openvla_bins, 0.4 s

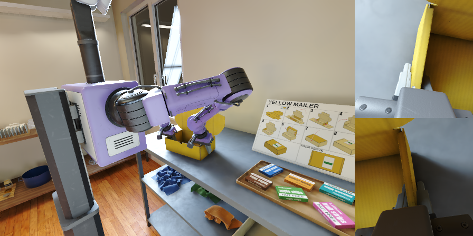R 166 177 940, 35 75 56, 77 10 -62, 15. L -22 153 1089, 34 76 55, 77 11 -63, 14. Base. Camera 469, -8 -96 -27

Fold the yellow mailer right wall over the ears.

131 125 141 131 149 135 32 146 117 155 130 148 133 32 128 128 128
